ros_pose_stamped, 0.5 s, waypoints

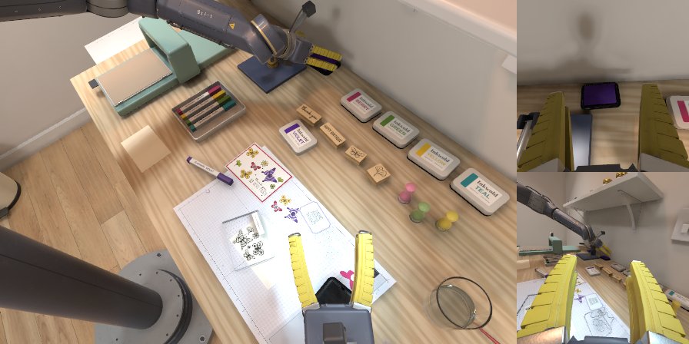R 647 -228 183, 34 93 14, 94 -34 1, 82. L 877 302 70, 74 28 -62, 36 -93 0, 110. Camera 553 -367 671, 5 52 -85, 94 -33 -14
right_pose: {position: {x: 0.6468, y: -0.2280, z: 0.1829}, orientation: {x: -0.536, y: -0.380, z: -0.619, w: 0.429}}
right_gripper: {position: 0.0820}
left_pose: {position: {x: 0.8772, y: 0.3020, z: 0.0696}, orientation: {x: -0.884, y: -0.162, z: -0.431, w: 0.079}}
left_gripper: {position: 0.1102}

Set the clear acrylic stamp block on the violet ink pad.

right_pose: {position: {x: 0.6470, y: -0.2279, z: 0.1827}, orientation: {x: -0.537, y: -0.380, z: -0.619, w: 0.430}}
right_gripper: {position: 0.0816}
left_pose: {position: {x: 0.7568, y: 0.1699, z: 0.0860}, orientation: {x: -0.902, y: 0.038, z: -0.429, w: -0.018}}
